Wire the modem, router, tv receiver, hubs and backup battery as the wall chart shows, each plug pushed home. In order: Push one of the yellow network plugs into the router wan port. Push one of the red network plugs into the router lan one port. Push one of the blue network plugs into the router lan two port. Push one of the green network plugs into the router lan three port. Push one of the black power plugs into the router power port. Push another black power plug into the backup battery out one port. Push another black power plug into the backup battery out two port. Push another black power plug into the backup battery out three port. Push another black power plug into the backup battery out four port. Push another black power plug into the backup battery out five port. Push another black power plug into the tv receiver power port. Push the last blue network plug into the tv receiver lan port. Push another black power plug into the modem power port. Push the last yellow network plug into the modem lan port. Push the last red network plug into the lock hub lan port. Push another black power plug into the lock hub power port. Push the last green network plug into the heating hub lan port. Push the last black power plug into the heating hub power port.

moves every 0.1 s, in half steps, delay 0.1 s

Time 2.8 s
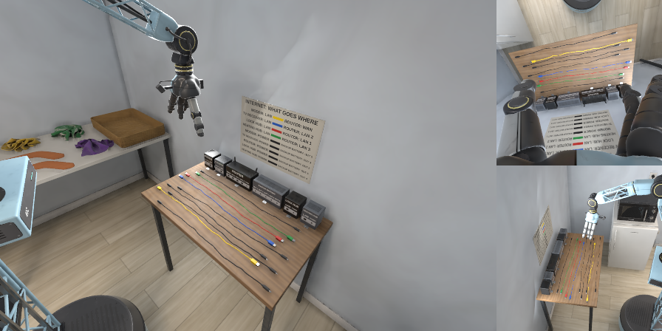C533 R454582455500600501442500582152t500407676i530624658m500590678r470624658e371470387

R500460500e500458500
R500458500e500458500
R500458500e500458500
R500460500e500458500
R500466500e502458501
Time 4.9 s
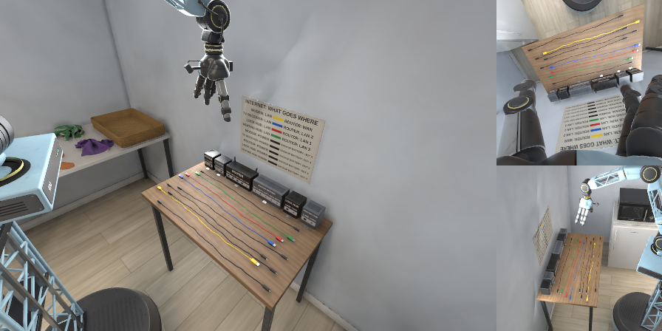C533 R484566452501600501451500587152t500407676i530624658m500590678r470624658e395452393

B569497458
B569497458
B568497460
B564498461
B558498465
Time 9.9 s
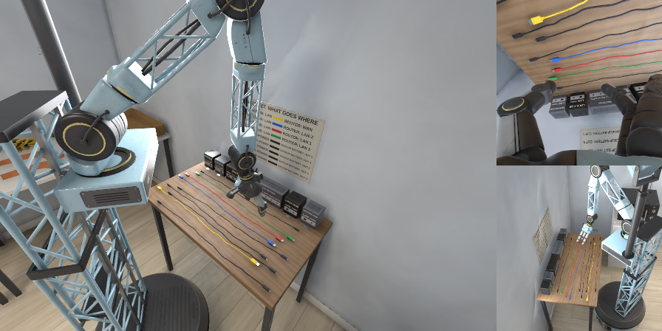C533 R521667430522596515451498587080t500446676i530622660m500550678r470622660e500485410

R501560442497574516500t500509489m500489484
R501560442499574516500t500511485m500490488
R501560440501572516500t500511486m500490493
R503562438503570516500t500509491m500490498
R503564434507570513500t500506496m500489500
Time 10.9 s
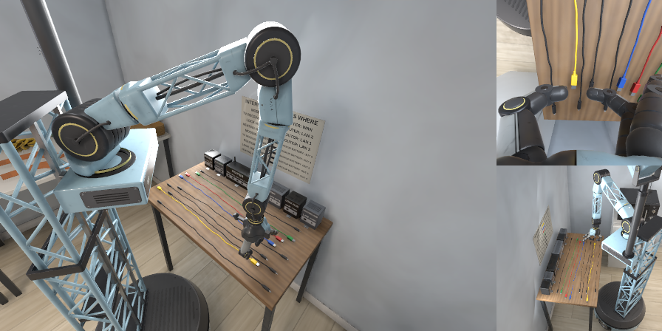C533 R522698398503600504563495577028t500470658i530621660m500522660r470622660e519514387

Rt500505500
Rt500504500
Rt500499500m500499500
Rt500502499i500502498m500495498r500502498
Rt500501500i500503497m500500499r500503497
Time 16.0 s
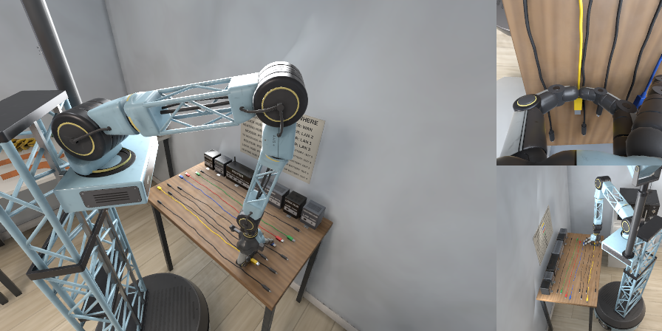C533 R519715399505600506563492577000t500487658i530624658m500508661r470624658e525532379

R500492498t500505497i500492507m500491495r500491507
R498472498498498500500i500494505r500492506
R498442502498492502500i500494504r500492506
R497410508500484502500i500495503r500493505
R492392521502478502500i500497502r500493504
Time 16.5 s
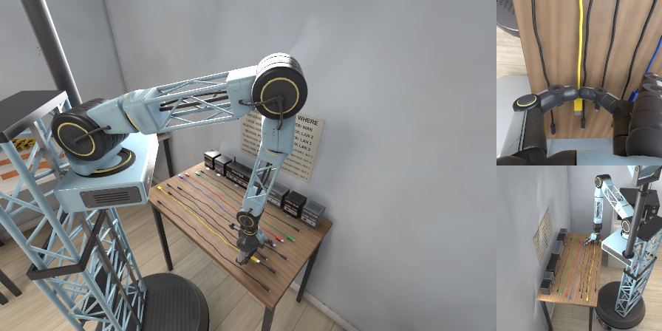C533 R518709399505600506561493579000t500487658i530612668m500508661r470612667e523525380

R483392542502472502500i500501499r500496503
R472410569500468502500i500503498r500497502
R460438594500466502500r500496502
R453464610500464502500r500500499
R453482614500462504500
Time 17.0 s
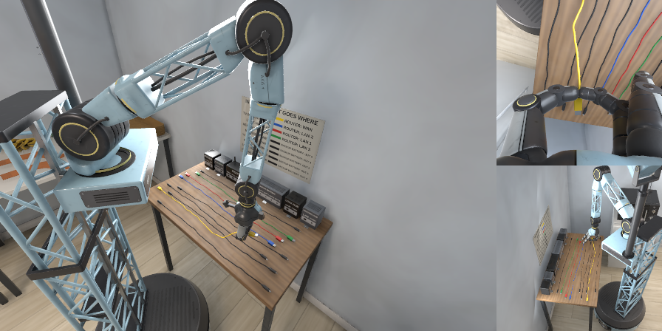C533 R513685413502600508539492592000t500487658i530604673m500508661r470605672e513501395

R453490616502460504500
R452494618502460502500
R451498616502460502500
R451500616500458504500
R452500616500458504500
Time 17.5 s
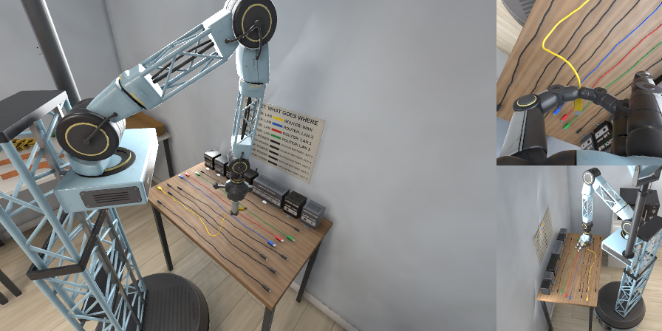C533 R500682444498600509504491600000t500487658i530605672m500508661r470601674e505498426

R451500616502458502500
R451500616502460502500
R451500616500460502500
R454502618500460502500
R453510616500460502500e437516591
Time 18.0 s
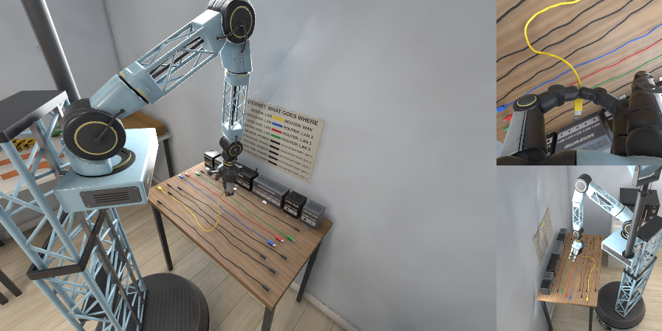C533 R485682478492599507463491592000t500487658i530605672m500508661r470601674e488499459

R455522612502462502500e441530589
R455540610502464502500e449546586
R458556604500466502500e459564582
R464572593500468502500
R473580587500472500500
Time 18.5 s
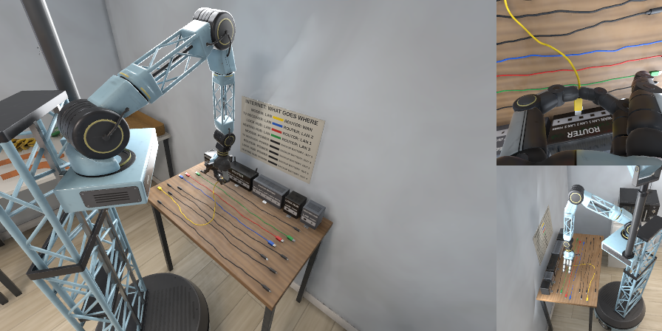C533 R473692507488599503434490575000t500487658i530605672m500508661r470601674e475513482

R489576583502476500500
R506560576502482500500
R521536558502490500500
R523514538
R513502517
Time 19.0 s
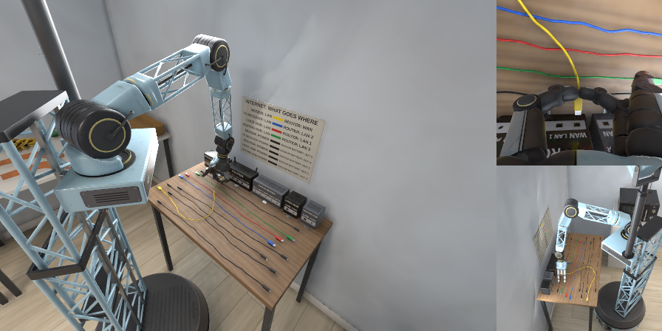C533 R472707525487599500423490563000t500487658i530605672m500508661r470601674e471528492

hold
hold
hold
hold
hold
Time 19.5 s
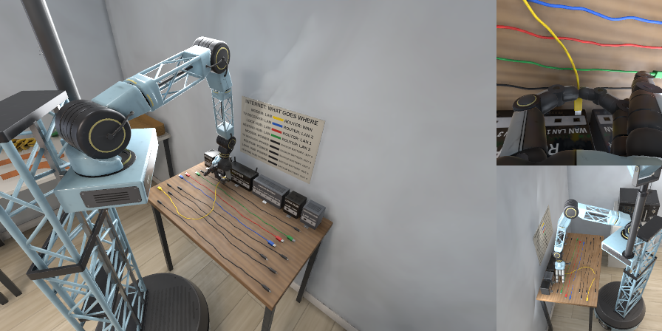C533 R474708527487599501423489563000t500487658i530605672m500508661r470601674e472529492

hold
R502500500
R506498503498498500500
R508498505
R509498507496498500500
R509498507
R509498509498498502500
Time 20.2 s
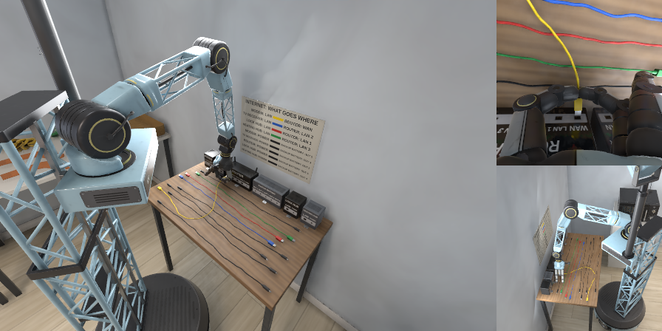C533 R476708528487599499422490562000t500487658i530605672m500508661r470601674e471530492

R509500507498498502500
R506502505498498500500
R502504504
R502504504
R504506504
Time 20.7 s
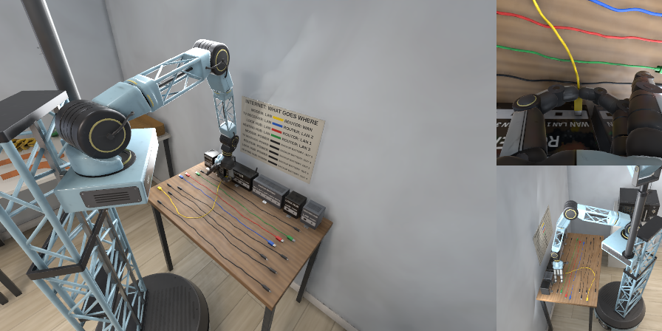C533 R477708530486599497421491561000t500487658i530605672m500508661r470601674e471531493

R504506506
R502504506
R500498500
R500496498
hold
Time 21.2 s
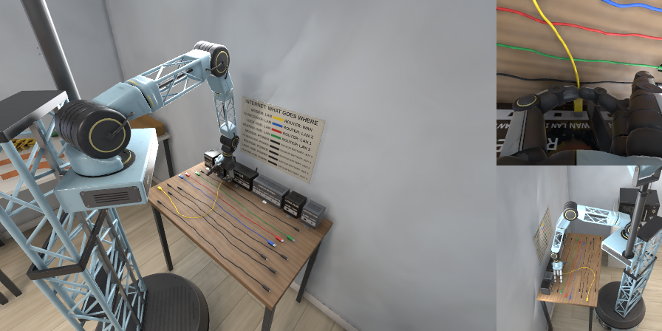C533 R478709531486599497421491561000t500487658i530605672m500508661r470601674e471532493

hold
hold
hold
R498494504
R499490506
R499490508506500501500
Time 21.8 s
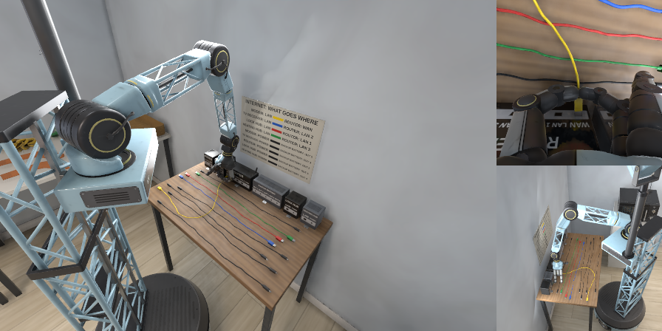C533 R477708531486599497421491561000t500487658i530605672m500508661r470601674e471532493

R500494506510498501500
R504498506507498493500
R507498507503496486500
R503498510505496484500
R507498509511496487500
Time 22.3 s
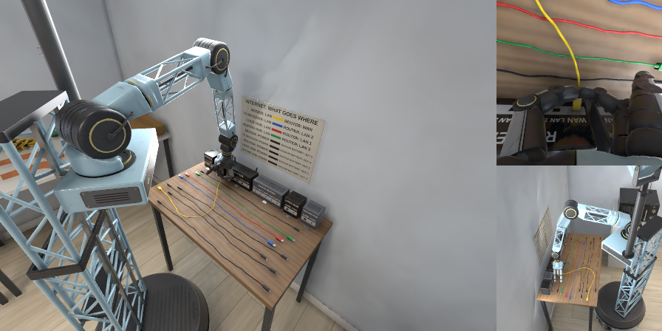C533 R478707532490600501420491560000t500487659i530605672m500508661r470601674e470530493

R511498507513496493500
R513498511514496497500
R513498515
R515496515
R513498513
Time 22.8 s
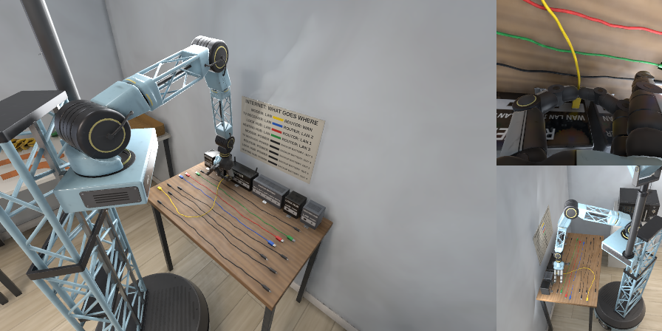C533 R479708534495599510418491557000t500487659i530605672m500508660r470601674e471529492

R513498515
R513498515
hold
hold
R504498504i500505496m500493496r500508495
R494494495t500500498i500510493m500501498r500509494
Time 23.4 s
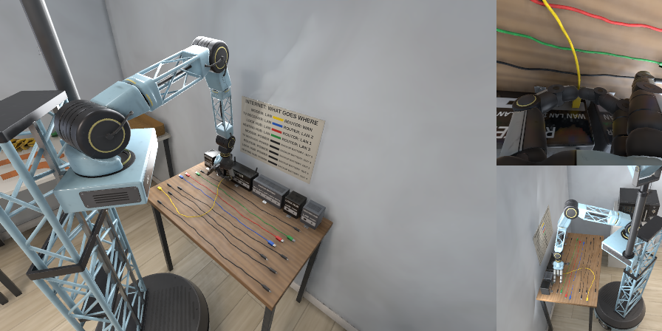C533 R479708534495599510418491557000t500487659i530605672m500508660r470601674e471529492

R487480487t500494498i500517487m500509499r500516489
R477468484500496500500t500492499i500516488m500512500r500521484
R461466491500486500500t500492500i500511492
R444474503498474500500r500510491
R427484514496456500500t500498500i500505495r500504496
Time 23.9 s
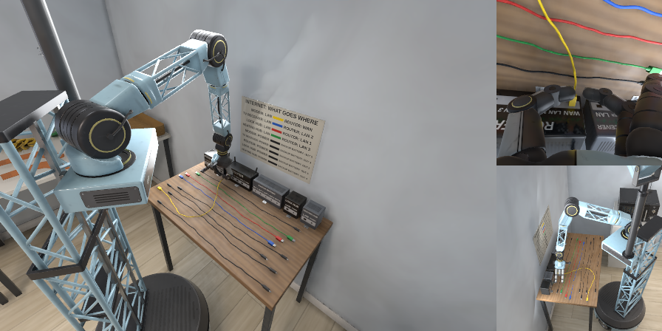C533 R474702532496599511416491553014t500480658i530619662m500518660r470621660e469523491

R416490523496442500500
R412494525496434500500
R414498527496432498500
R418502527498432498500
R418502527498432498500e444508529
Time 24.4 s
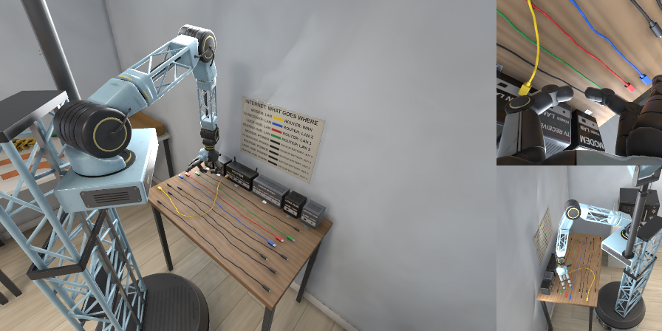C533 R450700538492600503400493498018t500478658i530624657m500520660r470625657e454521499

R418500527498432498500e440510529
R416500527498432498500
R414502529498434496500
R416502527498440496500
R428500522498456498500
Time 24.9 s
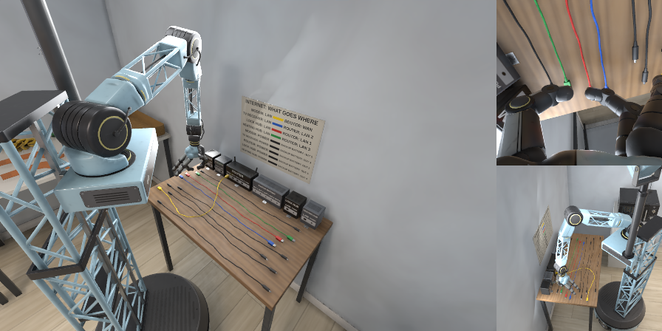C533 R428700545495600497421494440018t500478658i530624657m500520660r470625657e438524506

R451500516500472500500
R477500508
hold
R498498500500500500500
hold
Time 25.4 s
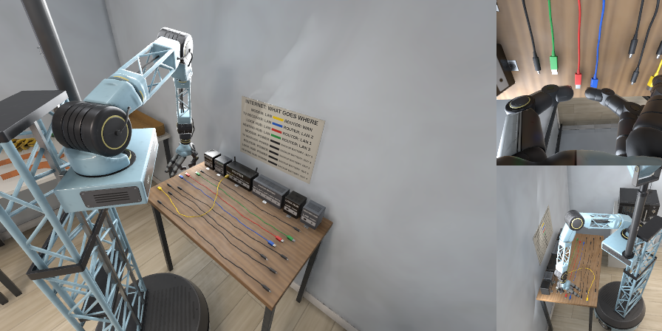C533 R419701548496600496432494427018t500478658i530624657m500520660r470625657e434525507

hold
hold
R507518491502490498500
R515536483502480498500
R514548481502474498500
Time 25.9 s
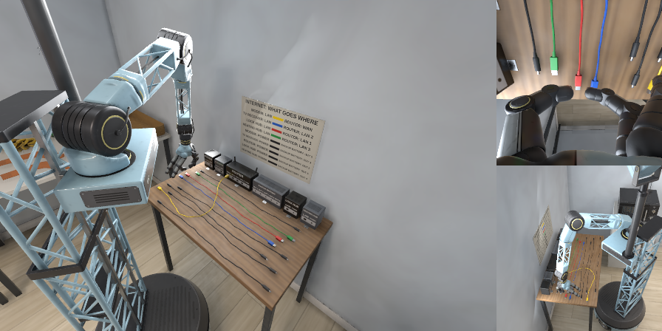C533 R420703547497600496436495423018t500478658i530624657m500520660r470625657e434525507

R515548485504476498500
R507542489502486500500
R502532496
R502516500
hold
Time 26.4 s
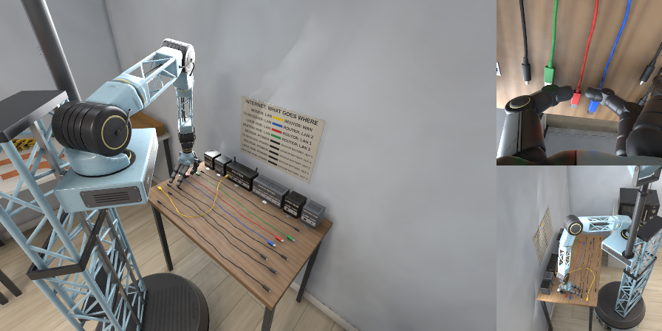C533 R422714544498600497447496415018t500478658i530624657m500520660r470625657e435534510

hold
hold
hold
R498502500
R498504500
R498506500
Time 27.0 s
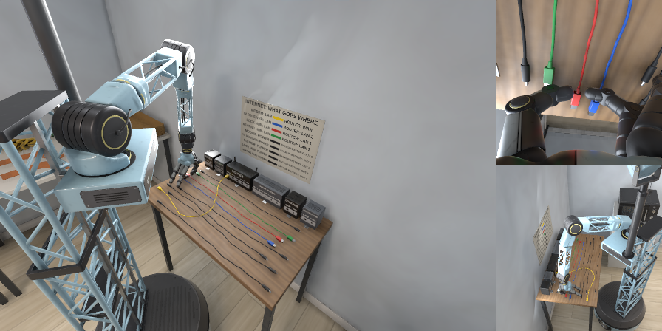C533 R422714544498600497447496415018t500478658i530624657m500520660r470625657e434535510

R500504500502498498500
R500504500
R498504500500500500500
R500506500
R502506500i500499501
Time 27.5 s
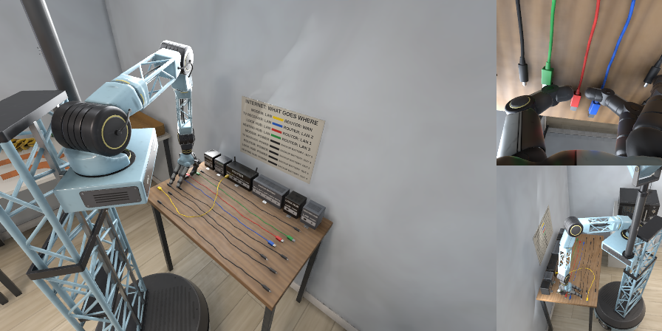C533 R422715544499600497447497415018t500478658i530625656m500520660r470625657e433536511

R500498498
Ri500498502
hold
R500500500i500499501
Ri500500501
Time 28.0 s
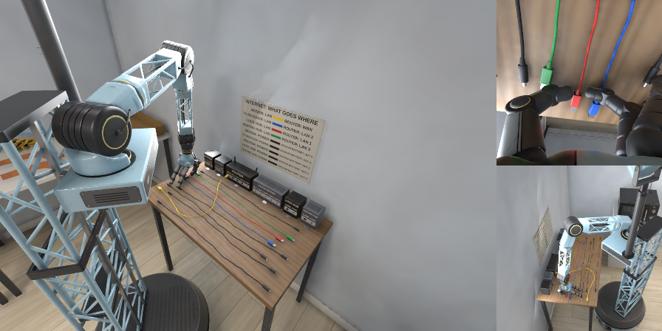C533 R422715544499600497447497415018t500478658i530624657m500520660r470625657e433536511

hold
Ri500501500
Rt500503500m500496500
Rt500505500m500495500
Rm500495500
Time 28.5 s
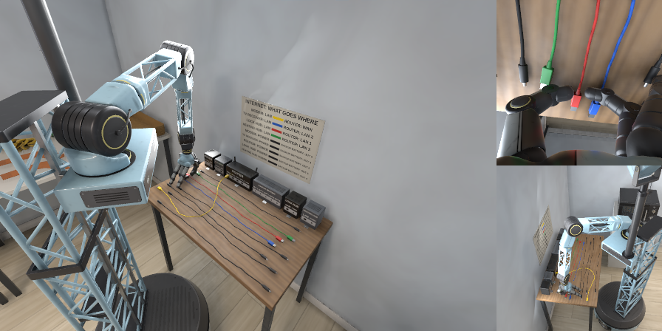C533 R422715544499600497447497415016t500479658i530625657m500518660r470625657e433536511

Rt500504500m500495500
Rt500503500m500495500
Rt500503500m500495500
Rt500499500m500499499
Rt500501499i500498502m500497498r500498502
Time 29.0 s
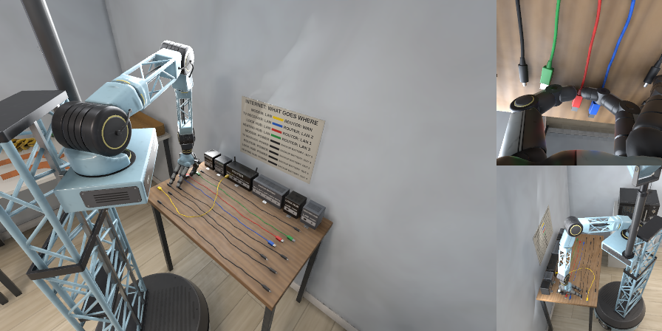C533 R422715544499600497447497415005t500484658i530625657m500513661r470625657e433536511

Rt500502498i500493506m500494496r500493506
Rt500503497m500493496
Rt500503498i500493506m500496498r500492506
R502500500t500504498i500492506m500496498r500492506
Rm500495498r500492506
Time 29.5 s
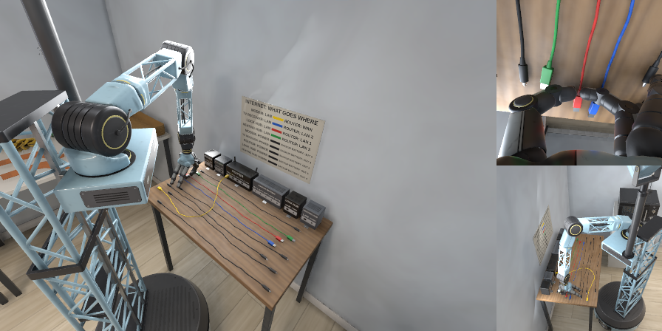C533 R422715544498600497447496415004t500483657i530622660m500511659r470617663e434536511

Rt500505498i500492506r500492505
Ri500492506m500494498r500492505
R500488500502502500500r500492505
R500470500502504500500t500503499i500492506m500494497r500492505
R502442500502514500500t500504499i500492505r500492505
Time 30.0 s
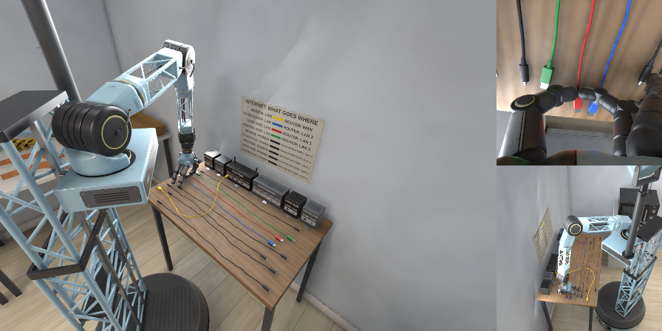C533 R422713544498600496447496416000t500486657i530615665m500508659r470605671e435535510

R504418496500530498500t500503499i500492505m500496498r500493504
R515400491500546498500i500492505r500497501
R529396482498556498500i500492505r500499500
R554410469496562500500i500492505m500494497r500499500
R575434456496566500500t500503498i500491504r500498501
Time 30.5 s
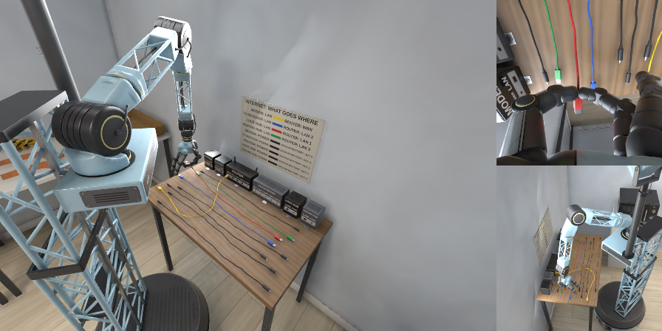C533 R426690542498600497420497440000t500486657i530604672m500508659r470598675e434515503

R590462446496568500500t500504498i500493504m500493496r500497501e549458462
R592478446494568500500i500495502e553474465
R592494444494566502500r500498501e562490471
R594510444496566502500
R590534446496566502500
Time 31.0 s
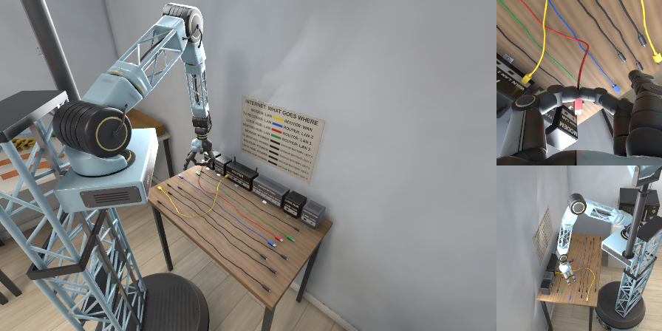C533 R449683528495600496400495498000t500487657i530595676m500508659r470595676e447504493

R582556451496566502500
R579574457496562500500
R573582462498558500500
R567574480500548502500
R562558499500534502500
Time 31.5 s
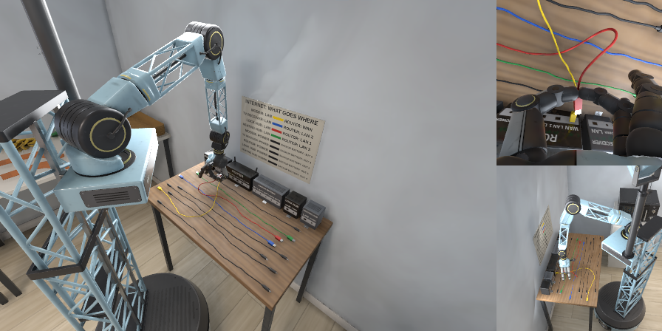C533 R470700517491600497416494553000t500487657i530595676m500508659r470595676e466517490

R551538516500518500500
R536520525
R520506522i500499500m500494497
R509500509t500502499m500496498
Rt500502500i500505498m500497499r500505498
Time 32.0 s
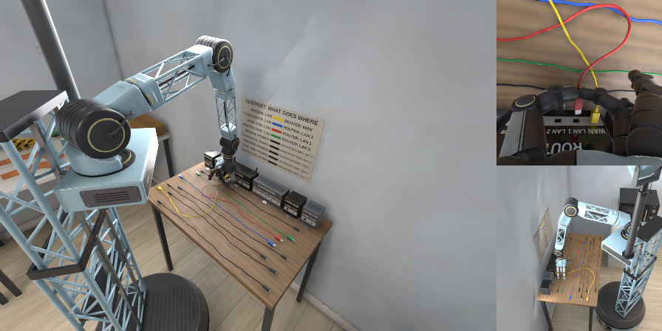C533 R481707521489599498423493563000t500487657i530594676m500508660r470595676e475528489

Ri500509496r500508496
Ri500510496r500509495
R500500500500502500500i500507496r500507496
hold
Ri500503498r500503498
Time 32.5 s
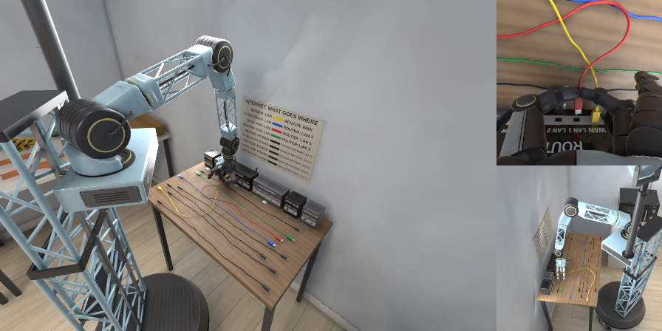C533 R481707521490599498423493563000t500487658i530604672m500508660r470604672e475528490

hold
hold
R506496503509500509500e542502468
R515494509517500517500
R521496508518500519500r500501500
R517500511513500515500i500498501m500496497r500499501
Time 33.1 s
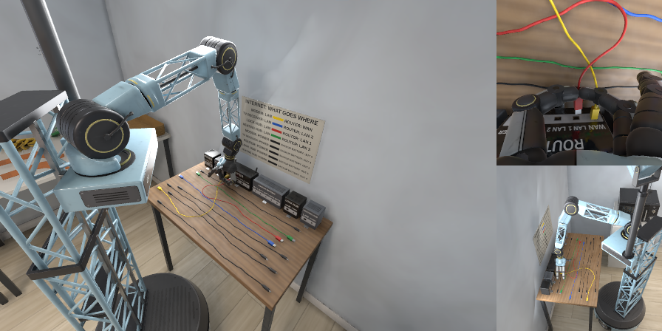C533 R482707522484599503423486563000t500487658i530607670m500508660r470606670e482529484

R507506513509500509500t500503498i500496503m500495497r500496503
R505508510t500501499i500496502m500497498r500496502
R504502506500500500500i500499501r500499500
R502496506i500502499r500502499
R498496506504500502500i500503498r500503498
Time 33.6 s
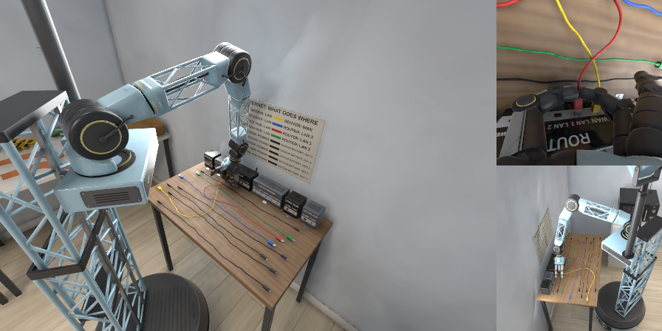C533 R485707525478597509425477561000t500487658i530603672m500508660r470603672e492533476

R502498504508498501500
R504498502506496496500t500502499i500501499r500501499
R502500506503496486500t500503499i500499500m500496498r500499501
R503500508505496484500t500503498i500496502r500497502
R507498507509494489500t500504498i500494504m500495497r500493504
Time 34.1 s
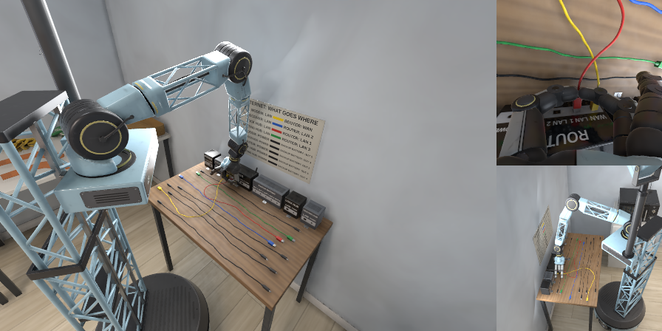C533 R485707526481597512422478559000t500486658i530606670m500508660r470606670e492532476

R510498505512494495500t500505497i500494503m500493496r500492504
R511500509512496497500i500493504r500493503
R507500511508498499500r500495502
R509498511504500500500i500496502
R511498513r500498501
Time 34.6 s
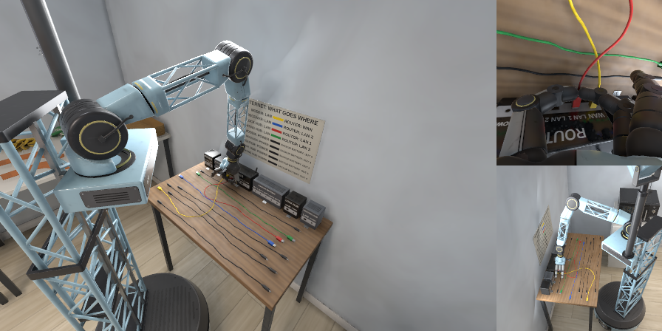C533 R486707527485597519419477554000t500486658i530597675m500508660r470597675e494531473

R511498515
hold
hold
hold
R500498500
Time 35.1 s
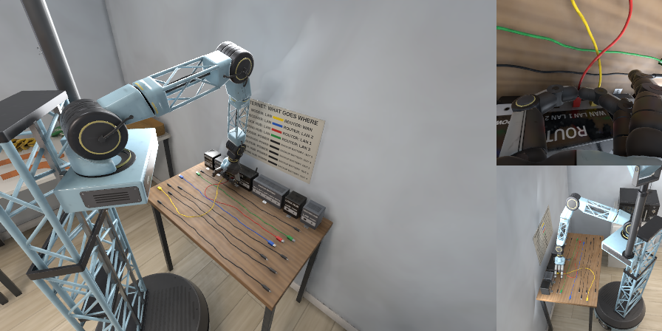C533 R486707528485597520420477555000t500486658i530595676m500508660r470595676e495532473

R493496491t500502498i500507496m500497498r500508497
R492482479t500497499i500517491m500505499r500520489
R497466466500502500500t500493499i500523487m500511500r500527483
R515462443500512500500t500492500i500520487m500512501r500521485
R531472419498524500500i500514489m500508501r500513490
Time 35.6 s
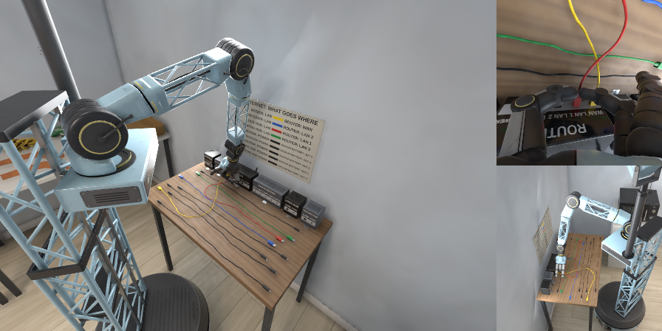C533 R486703523486597520420477556008t500483657i530613666m500514659r470617664e496525468

R546484400496534498500i500509493
R554492395494542499500m500501500r500504496
R555498393494546499500r500503497
R559500395494550499500
R559500393492554499500r500503497
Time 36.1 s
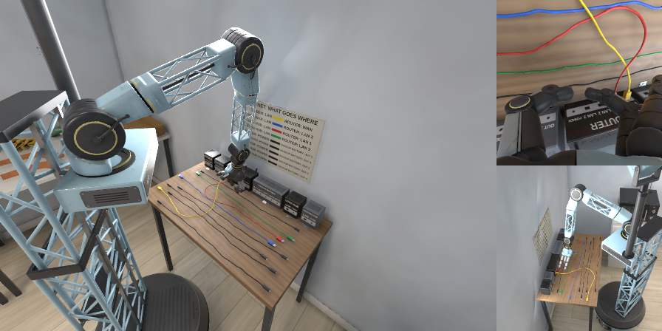C533 R498700499493598520441480578018t500478657i530624657m500519660r470623659e503520456

R557502393492554501500
R558502395492556501500
R559502395492558501500
R560500395492556501500
R560500395492556503500r500504496
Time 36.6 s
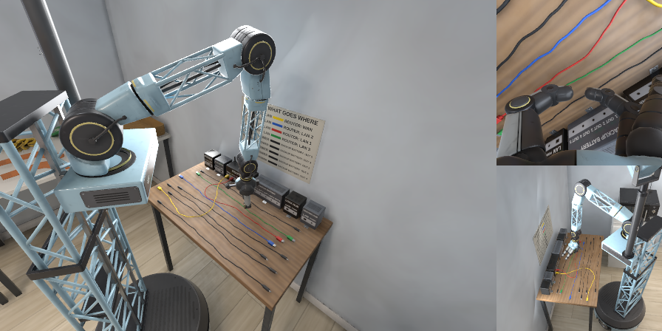C533 R515700468503599514493486599018t500478658i530624657m500520660r470622659e511517438

R559500395494556502500
R560500395494554502500
R560500395494550504500
R558502397494546504500
R556502401496542504500
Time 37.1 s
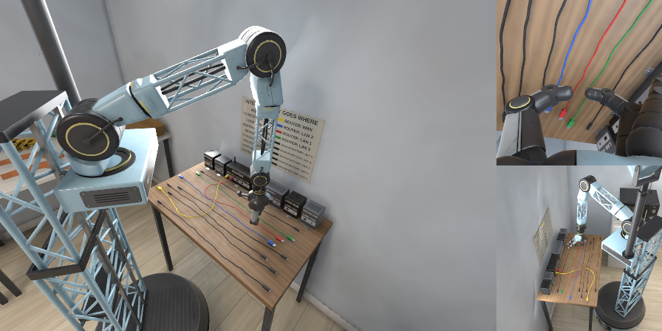C533 R531700440505600507542491591018t500478658i530624657m500520660r470622659e517517422

R551500412496534502500
R540500430496526502500
R526500456498516502500
R514500477
R505500492500502500500
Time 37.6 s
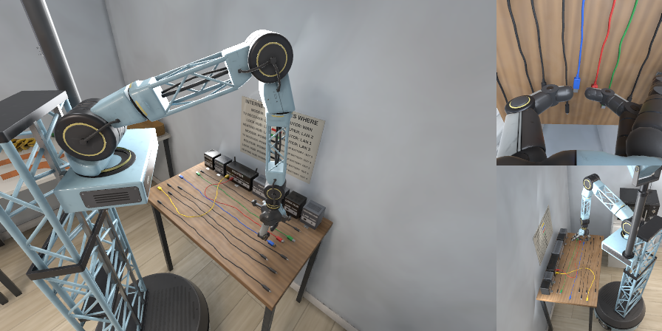C533 R542700421503600504563495578018t500478658i530624657m500520660r470622659e519517413

hold
hold
hold
hold
R493518507498504500500
